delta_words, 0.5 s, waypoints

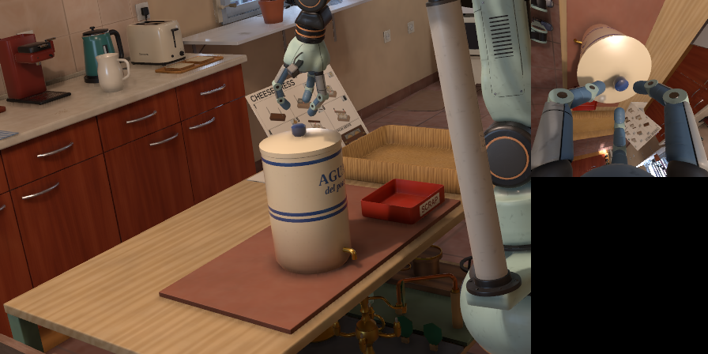R 22 427 1698, -20 94 26, -59 -33 74, 47, tips 0 -32 147, 27 15 146, -27 16 146. Base. Camera 814, -4 32 95, 99 13 0

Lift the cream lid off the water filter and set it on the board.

R right 6 down 6 away 20 tipnear 14 cw 35 tipleft 10 open 1t500500500i500500500m500500500 B500500500
